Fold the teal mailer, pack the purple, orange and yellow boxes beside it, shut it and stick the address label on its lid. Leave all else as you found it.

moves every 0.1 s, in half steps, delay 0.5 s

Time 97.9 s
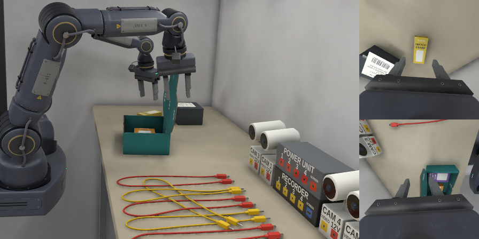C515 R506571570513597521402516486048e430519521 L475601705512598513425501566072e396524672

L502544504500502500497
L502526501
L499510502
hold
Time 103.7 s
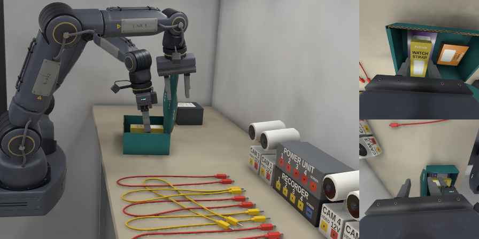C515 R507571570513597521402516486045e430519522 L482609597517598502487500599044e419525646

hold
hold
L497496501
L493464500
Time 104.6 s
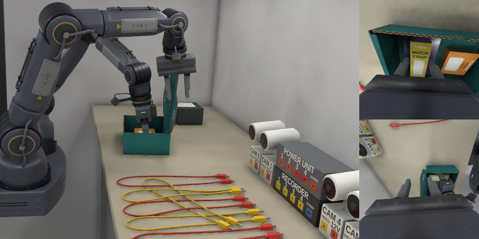C515 R507571570513597521402516486045e430519522 L482615597517599502487500599054e420525646

L480448612505554496500
R496496502 L481452610505554496500
R492468526497502493500 L481452610505556496500
R486434556493504486503 L482450611506556495497
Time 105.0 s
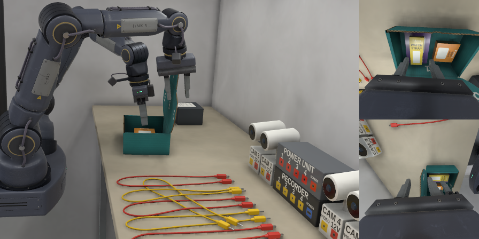C515 R507571570513597521402516486045e430519522 L479595602519598501496500600053e408520653

R481418574492504483500 L496454601506558495500
R479420577494504481500 L515460585506564495500
R484434588491504477500 L541468561506566495500
R487454600490504476500 L561476539507566493497
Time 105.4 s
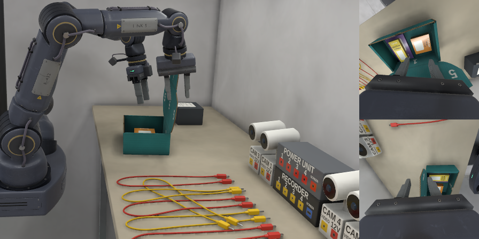C515 R506570571513597521402516487045e430519522 L475584626522598496536496593051e391518664

R495476608491504474500 L574482526509566494500e584534526
R499492608491504474500 L577486518506564495500
R500498570494502484500 L552492509503542495500
R498498528498500492503 L519496501502518497500
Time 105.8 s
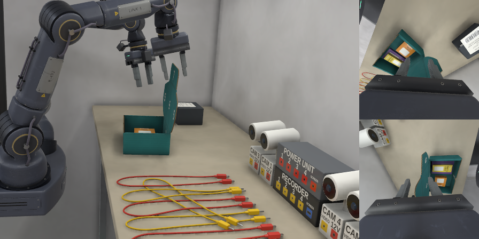C515 R503553587527595515405529488048e430518532 L477574647522597489573491568048e388519668

hold
hold
hold
hold
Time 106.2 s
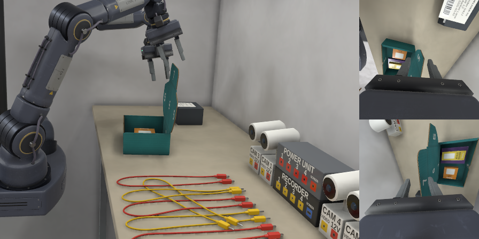C515 R503549611544590506411544488048e431520548 L493571652519597483595486527045e405527672

L499498497
hold
hold
R497522498500502500494 L498512492498500513487
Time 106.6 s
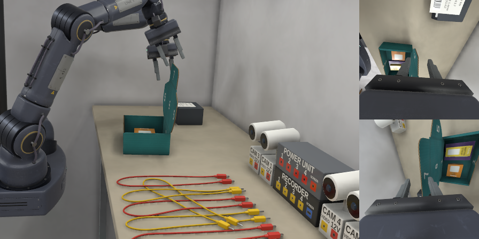C515 R502548612546589506412546488051e431519548 L494570652520597483596484523045e405527672

R495542497501502503484 L499526487496500527475
R498542496 L503532485496502531500
R495528497500500500469 L500526486496502531460
R486512495501500496500 L498514489498500518460
R477504494501500491477 L497504493500500507469
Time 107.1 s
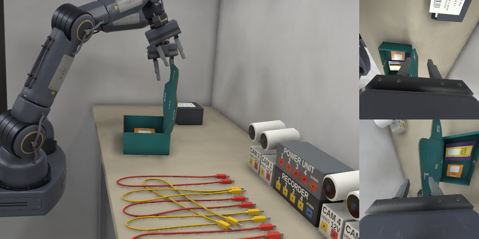C515 R502549612546589506412546488051e431519548 L494571652519597483596486523045e408528671

R472502495501500491500
R473506496502500489494
R476510496502500482495
R481508496504500473500
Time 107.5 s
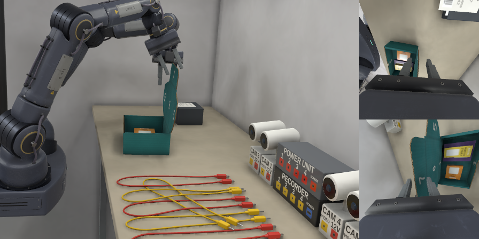C515 R502557612545589506412545489025e430518545 L494577649496598480597508522024e420534669

R482510495506500458500
R483514496507500447500
R485518494509500441500
R485520494508500438500
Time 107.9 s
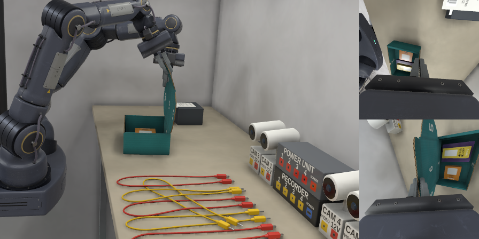C515 R497558611552585507415552489003e424516540 L494577649496598480597509522002e420534669

R489522495508500438500
R491524496508502438500
R493524496510502439500
R497522498508500442500
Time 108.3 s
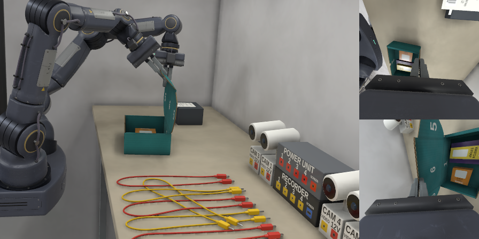C515 R493561610578562510438578492003e415513533 L494577649496598480597508522002e420534669

R497514498505500465500
R499504497502500494500
R501490496495502533500
R503478495491504564500
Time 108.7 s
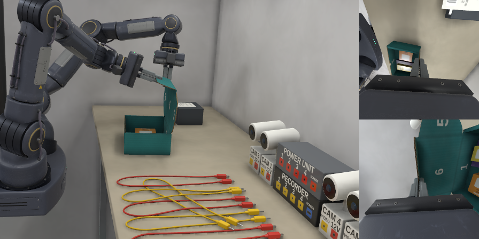C515 R491565610598518513482598498003e414513542 L494577649496598480597509522002e420534669

R506474495489502573500 L498498499500500500500
R509474497490500571512
R511476498492500569500
R511478498492502565527
